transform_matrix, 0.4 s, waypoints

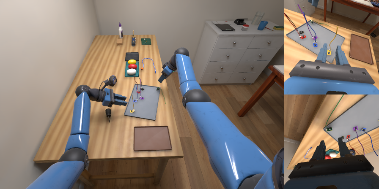R 787 -279 127, 27 30 -92, -66 75 5, 42. L 644 -9 116, 2 -87 -50, -100 -3 0, 30. Camera 110 -15 707, 69 -13 -72, -18 -98 0
right matrix: -0.704 -0.657 0.269 0.787 -0.589 0.752 0.296 -0.279 -0.397 0.050 -0.917 0.127; gripper: 0.042
left matrix: 0.017 -1.000 0.024 0.644 -0.499 -0.029 -0.866 -0.009 0.866 0.003 -0.499 0.116; gripper: 0.030

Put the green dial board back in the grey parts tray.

right matrix: -0.681 -0.674 0.286 0.791 -0.617 0.738 0.273 -0.280 -0.395 0.010 -0.919 0.048
left matrix: 0.017 -1.000 0.025 0.644 -0.500 -0.030 -0.866 -0.008 0.866 0.002 -0.500 0.041
